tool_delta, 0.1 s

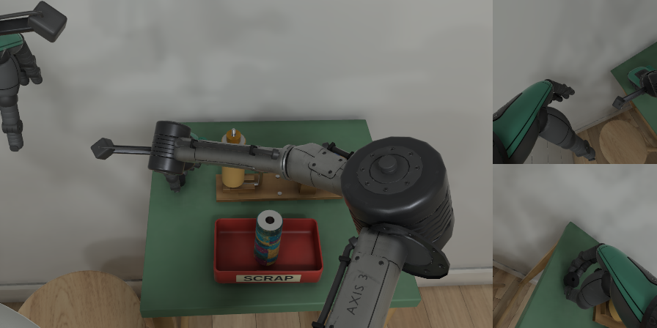R -104 691 562, 0 100 0, 1 0 100, 22, tips 15 29 124, 24 66 125, 6 66 125, -10 40 63, -21 39 57. L -261 413 445, 0 100 0, 13 0 -99, 96, tips 15 12 123, 21 -106 124, 4 -106 125, -13 -107 122, -28 -104 102. Base. Camera 708, 2 75 66, 100 -3 0

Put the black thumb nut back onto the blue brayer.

R500500492500500500485t501510498i499492498m500495498r500500498l501501497 L500500500
